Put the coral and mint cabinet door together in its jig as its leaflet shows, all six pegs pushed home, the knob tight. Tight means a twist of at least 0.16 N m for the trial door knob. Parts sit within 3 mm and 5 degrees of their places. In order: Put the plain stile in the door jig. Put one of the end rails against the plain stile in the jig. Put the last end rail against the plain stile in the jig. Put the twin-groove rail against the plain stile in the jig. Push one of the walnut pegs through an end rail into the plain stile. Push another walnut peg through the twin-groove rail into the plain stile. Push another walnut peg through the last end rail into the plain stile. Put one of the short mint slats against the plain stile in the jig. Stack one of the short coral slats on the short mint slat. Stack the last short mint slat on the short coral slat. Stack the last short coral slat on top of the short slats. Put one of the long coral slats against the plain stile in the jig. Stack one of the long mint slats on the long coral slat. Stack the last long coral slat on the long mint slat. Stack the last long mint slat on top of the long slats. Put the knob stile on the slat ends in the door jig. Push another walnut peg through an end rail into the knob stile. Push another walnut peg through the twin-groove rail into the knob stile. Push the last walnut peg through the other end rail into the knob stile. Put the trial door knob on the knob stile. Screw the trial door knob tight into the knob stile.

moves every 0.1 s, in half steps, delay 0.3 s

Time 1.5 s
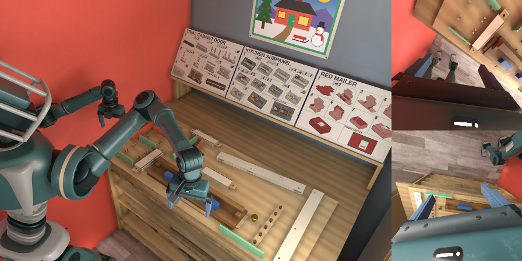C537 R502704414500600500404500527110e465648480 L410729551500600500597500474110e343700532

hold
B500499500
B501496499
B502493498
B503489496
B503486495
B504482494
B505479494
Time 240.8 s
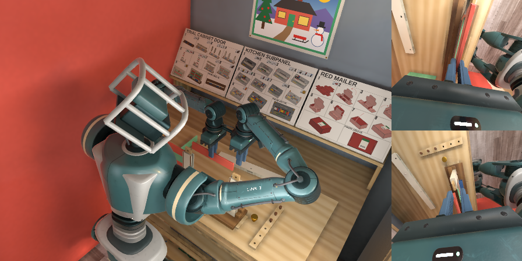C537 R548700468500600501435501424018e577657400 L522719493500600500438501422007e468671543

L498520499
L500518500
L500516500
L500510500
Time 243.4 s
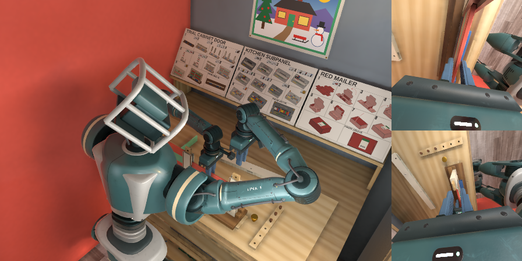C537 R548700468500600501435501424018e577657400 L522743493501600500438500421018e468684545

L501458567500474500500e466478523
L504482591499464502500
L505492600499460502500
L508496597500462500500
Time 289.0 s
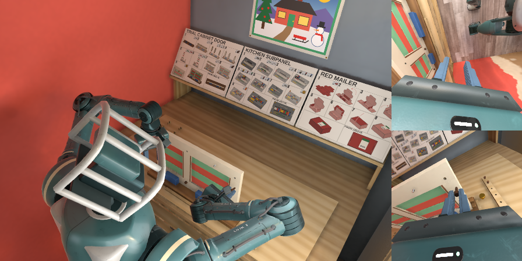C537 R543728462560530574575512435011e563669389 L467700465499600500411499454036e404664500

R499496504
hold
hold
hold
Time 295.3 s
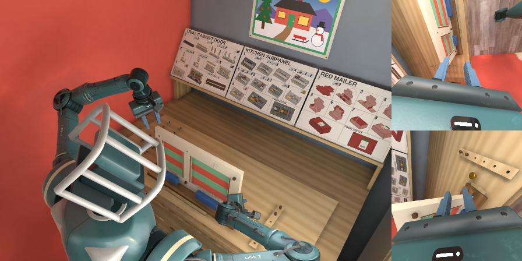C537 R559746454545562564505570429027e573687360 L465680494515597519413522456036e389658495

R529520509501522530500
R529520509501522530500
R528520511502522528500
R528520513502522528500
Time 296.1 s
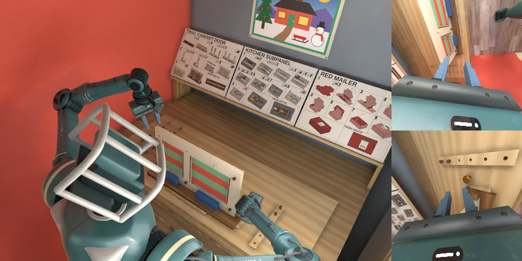C537 R571755458533577554452563440027e573690360 L465680494515597519413522456036e389657496

R527514514498526527500
R527516514499526525500
R527518514497528524500
R527518514495528524500
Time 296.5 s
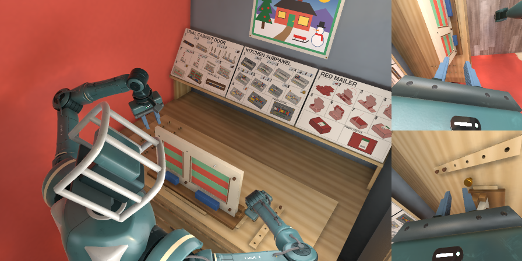C537 R578759461526584547427549453027e572691365 L465680494515597519413522456036e389657496

R527514514495528524500
R527516514496528522500
R528516517496528522500
R528514517494530521500
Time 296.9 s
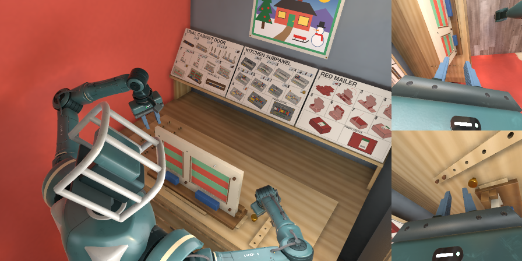C537 R584763465519590540411533469027e571693370 L465680494515597519413522456036e389657496

R528514517494530521500
R528514517492530519500
R528514517492530519500
R526512516492530519500
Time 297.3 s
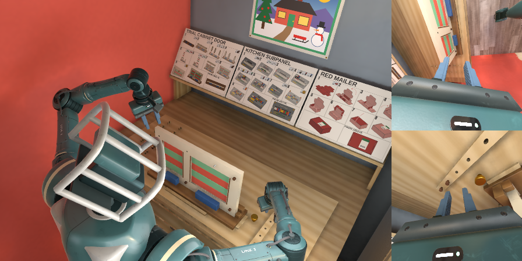C537 R589766468513593534403519486027e569696379 L465680494515597519413522456036e389657496

R524512516493528517500
R521510513492526512500
R512506508496516507500
hold
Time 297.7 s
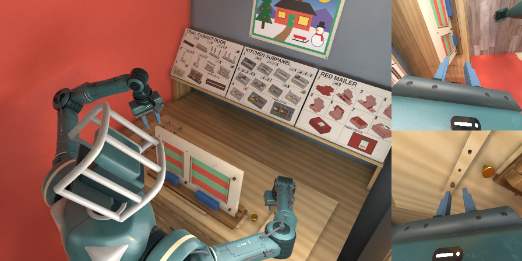C537 R595769471506596527400504507027e563700390 L465680494515597519413522456036e389657496

hold
hold
hold
hold
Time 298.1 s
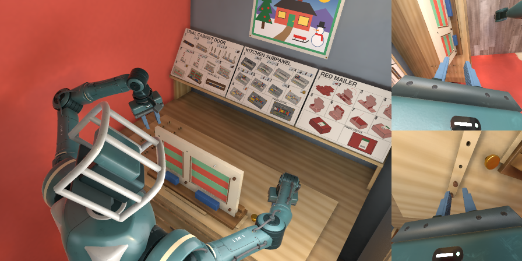C537 R597770472504597524401500517027e561701394 L465680494515597519413522456036e389657496

hold
L501500502
hold
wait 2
R502520501
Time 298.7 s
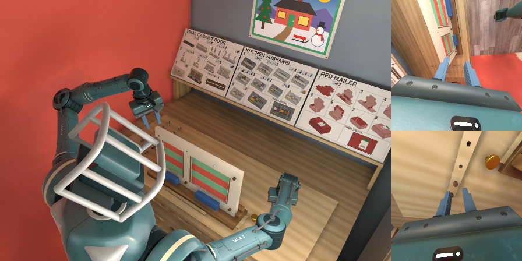C537 R597770472504597524401500516027e561701394 L465680495515597519413522456036e389657496

R502538499498500499500
R499546498
R500538500
R500524500
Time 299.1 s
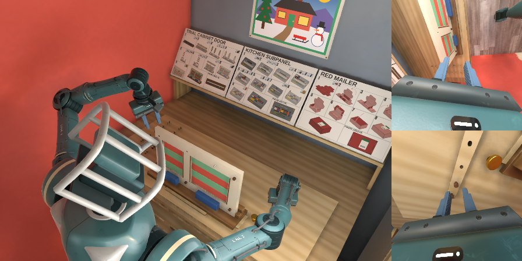C537 R598775472504597523401500516027e559703396 L465680495515597519413522456036e389657496

R500508500
hold
R500500500500500500473
hold
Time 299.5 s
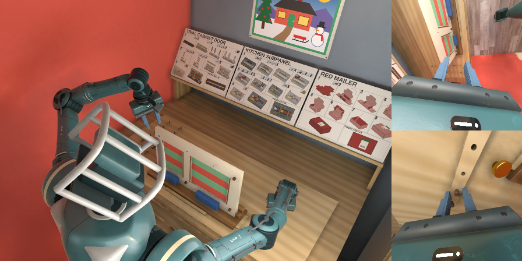C537 R598779472504597523401500516027e557706397 L465680495515597519413522456036e389657496

hold
hold
hold
hold
R500498500
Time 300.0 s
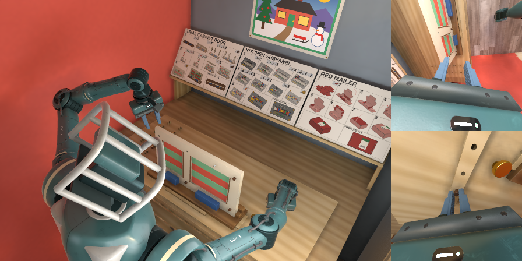C537 R598779472504597523401500516011e557706397 L465680495515597519413522456036e389657496

R500488500
R500476500e509480492
R500462500e512472487
R501456498e515472486
R501470498
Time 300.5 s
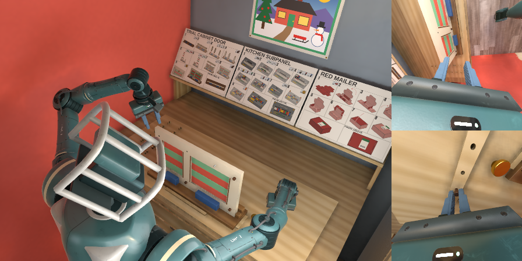C537 R597775472504597523401500516011e558704397 L465680495515597519413522456036e389657496

hold
hold
hold
hold
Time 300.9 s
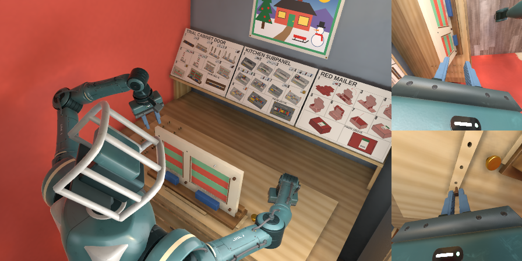C537 R597770472504597523401500516011e560701395 L465680495515597519413522456036e389657496

R502500501e497512495
R502498501e497524497
Re495526494
Re495522496
R499500502501500498500e494522498
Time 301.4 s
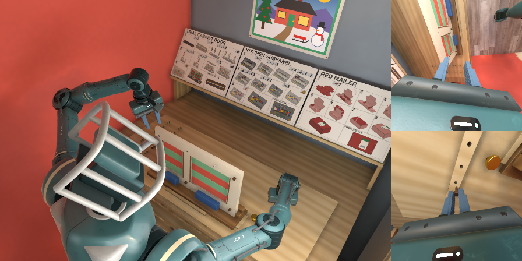C537 R598770472504597523401500516011e560703394 L465680495515597519413522456036e389657496

R501500502e492522498
Re491524502
R502498501e489524501
Re489520501
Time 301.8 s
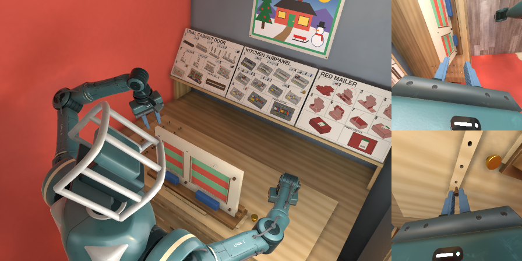C537 R598770472504597523401501516011e559708394 L465680495515597519413522456036e389657496

R500500500500502500500
Re494510500
hold
hold
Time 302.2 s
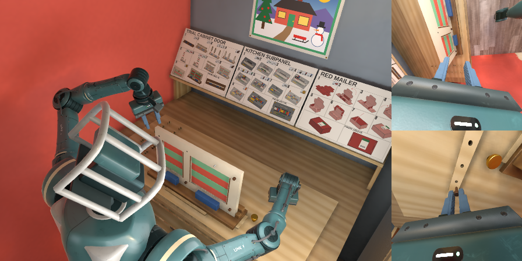C537 R598770472504597523401500517011e557712395 L465680495515597519413522456036e389657496

hold
R507470504504488493500
R512442508508476486500
R512426508507470483500
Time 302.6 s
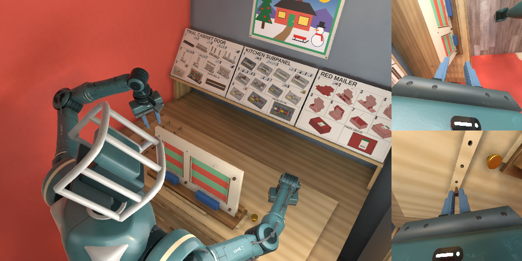C537 R598770472505597523401501516011e557713395 L465680495515597519413522456036e389657496

R510424509508470481500
R507422511508470481500
R503424509506470479500
R497422510506468479500
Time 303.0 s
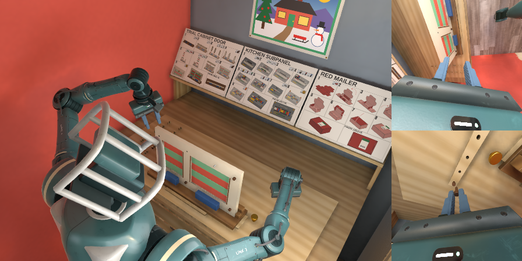C537 R600756474511595530401512497011e561709390 L465680495515597519413522456036e389657496

R493424510506470479500
R486422511504470478500
R480424511505470476500
R474428511503472476500e510474486
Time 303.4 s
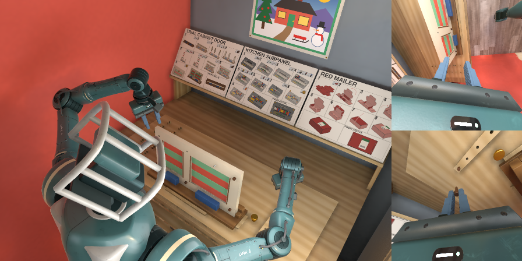C537 R599737476518590538408530474011e564705387 L465680495515597519413522456036e389657496

R469430512503472476500
R462434509503472476500
R455438511501472475500
R451444510501472475500
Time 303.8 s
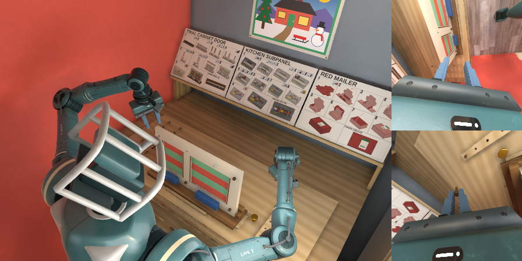C537 R593721479526585545423546456011e566700384 L465680495515597519413522456036e389657496

R447448511502472473500
R443454510500474473500
R436456510500476473500
R434462511500476473500
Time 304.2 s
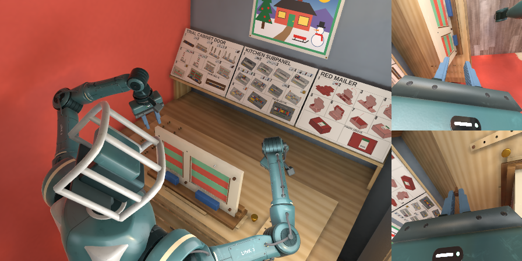C537 R584711481531580551441558444011e567696384 L465680495515597519413522456036e389657496

R431466513499476470500
R429472512499476470500
R428478512498476472500
R428482510496478472500
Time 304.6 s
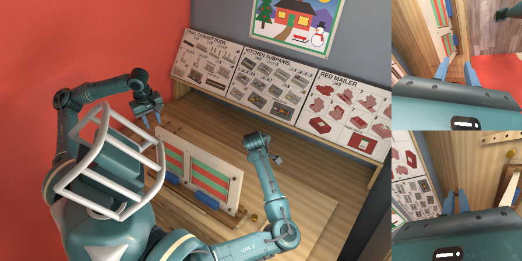C537 R568701484539572557470569434011e566693386 L465680495515597519413522456036e389657496

R424486510497478470500
R424492510497478468500
R426496511497480470500e482480532
R425498513495480469500
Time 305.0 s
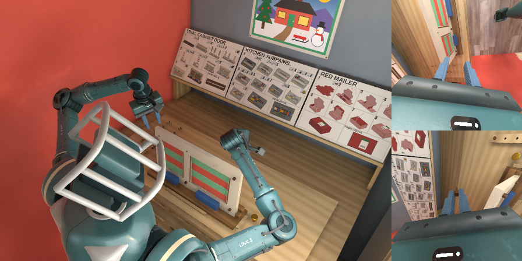C537 R554698486543566562493571430011e564690391 L465680495515597519413522456036e389657496

R425500513495480467500
R426506511495482467500
R425510513493484467500
R427514513493484467500
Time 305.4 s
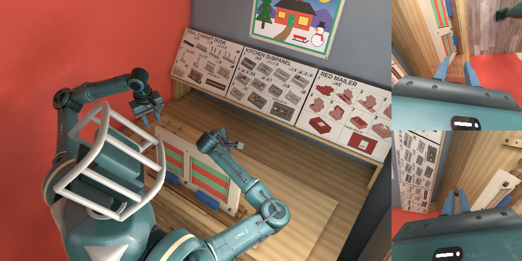C537 R536698489549556567524565428011e559686398 L465680495515597519413522456036e389657496

R429516514493484467500
R431522515493484467500
R430526517493486467500
R434530518491488466500
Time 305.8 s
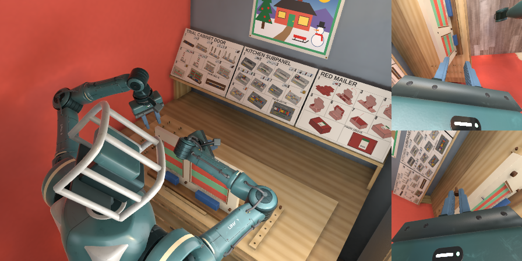C537 R522700492553548570545554429011e551683408 L465680495515597519413522456036e389657496

R436536518491488466500
R440542519491488466500
R444546521491488466500
R451550523490490465500
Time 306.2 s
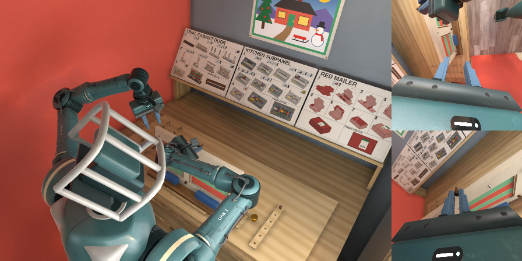C537 R506708497558537573565533432011e540682418 L465680495515597519413522456036e389657496

R459554525491492466500
R470558524491492468500
R479550521492492472500
R490530514494496484500
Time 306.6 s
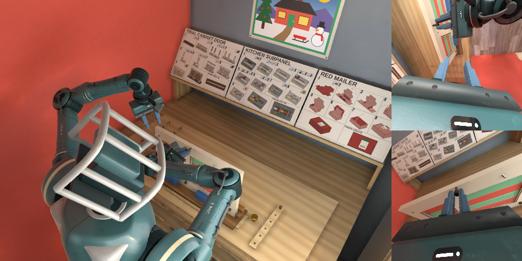C537 R497717501561528574574513434011e527684425 L465680495515597519413522456036e389657496

hold
R500500500500500500500
hold
R500500500
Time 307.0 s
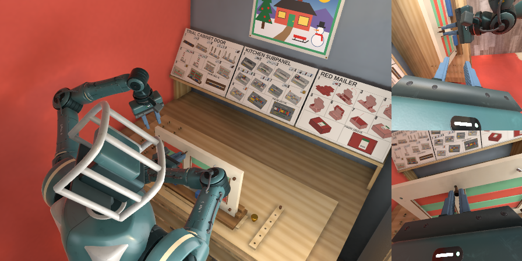C537 R494724504562522575577500436011e521687428 L465680495515597519413522456036e389657496

R503502505
R507502512499498502500
R508500515
R511500514
R511500514
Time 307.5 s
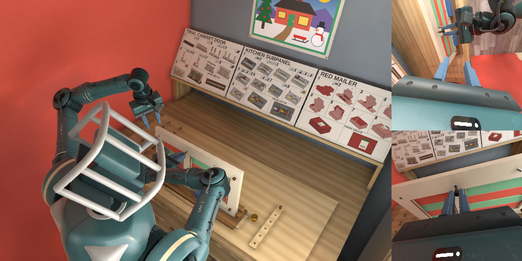C537 R495724505561523576578500437011e522687427 L465680495515597519413522456036e389657496

R509500511
R506500508
hold
R500500500
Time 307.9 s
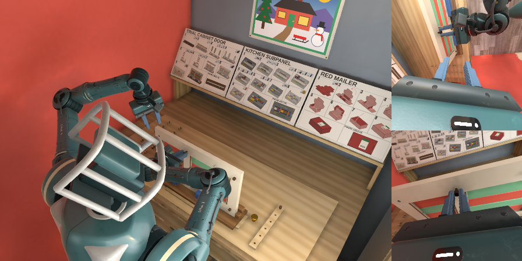C537 R497724508561523576578501437011e522687427 L465680495515597519413522456036e389657496

hold
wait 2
R505500506
R509500511
R511500512
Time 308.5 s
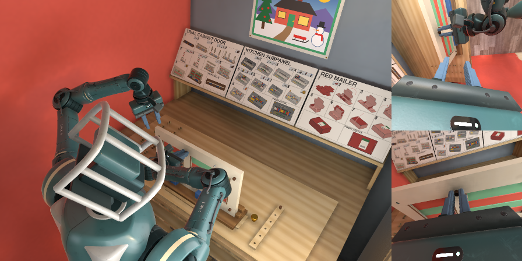C537 R497724509561523576578501437011e522687427 L465680495515597519413522456036e389657496

R509500511
R509500511
R508500509
R505500506
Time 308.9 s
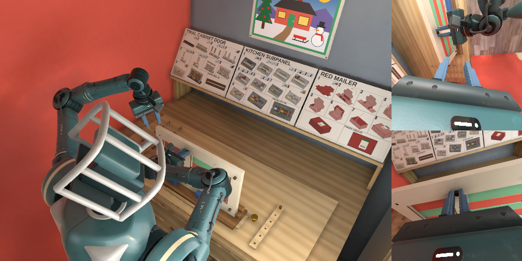C537 R499724511561523576578501437011e523687427 L465680495515597519413522456036e389657496

hold
hold
hold
R501500502
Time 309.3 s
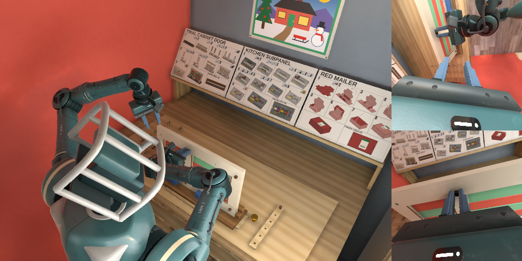C537 R500724512561523576578501437011e523687427 L465680494515597519413522456036e389657496

R500500500502500501513
R500500500
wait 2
R499500498
R494500492
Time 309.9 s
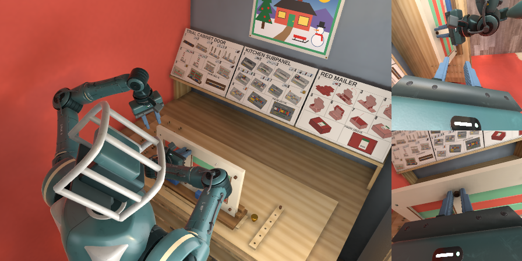C537 R500724512561523576578501437024e523687427 L465680495515597519413522456036e389657496

R488500484e496490501
R480500475e493488502
R474496469e495498503
R468484461e496494501
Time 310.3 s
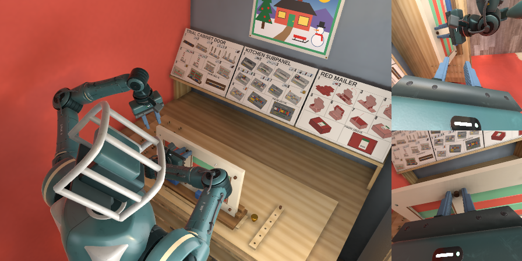C537 R498724510561523576578502437024e522687427 L465680495515597519413522456036e389657496

R466476454
R478482470
R492492491
hold
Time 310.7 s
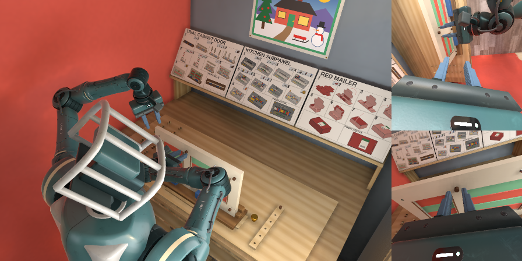C537 R493722503561523576578501437024e521685427 L465680495515597519413522456036e389657496

hold
B500500501
B501502509
B502506523
B503510540
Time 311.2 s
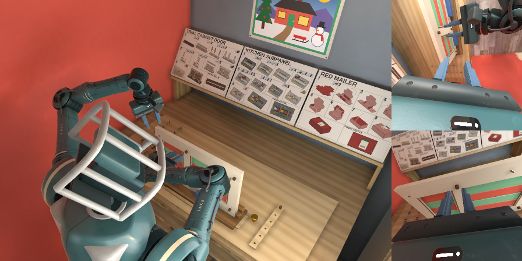C537 R491721501561523576578501437024e521684428 L465680495515597519413522456036e389657496

B503514554
B504516563
B504517568
B504517569
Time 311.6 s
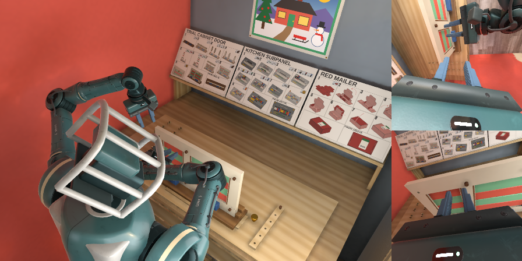C537 R479721507554523581583502444024e513684439 L453680499513597520417522449036e375657492

B504516565
B504514558
B503511545
B502507530
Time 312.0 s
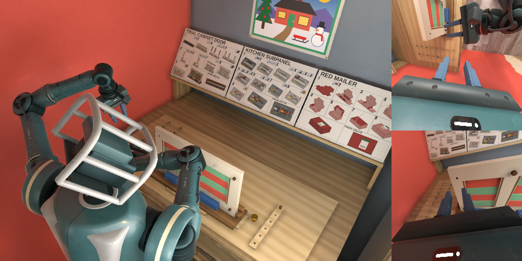C537 R448721517537523590592501462024e495684458 L424680504509597523429522433036e349657482

B501503514
hold
hold
hold
